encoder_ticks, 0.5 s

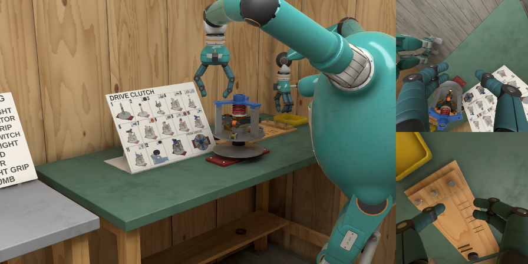R joints 80 98 -97 98 102 -61 -118, 379 -510 98, -1 1 -100, -65 76 1, 48, tips 0 -39 139, 12 27 131, -12 26 131. L joints 128 78 -105 111 -63 81 71, 408 239 317, 1 0 -100, 95 33 1, 50, tips 0 34 145, 12 -33 147, -12 -33 146. Torso joints 481. Base. Camera -166 1655 604, 39 -88 -26, -91 -41 -1
2958,3161,944,3160,3210,1353,707,48,0,-39,139,12,27,131,-12,26,131,3499,2933,854,3315,1335,2971,2856,50,0,34,145,12,-33,147,-12,-33,146,481,0,0,2048

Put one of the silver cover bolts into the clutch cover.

2903,3138,932,3083,3236,1402,679,26,0,-24,130,12,19,131,-12,19,131,3498,2932,854,3315,1335,2971,2855,50,0,34,145,12,-33,147,-12,-33,146,481,0,0,2048
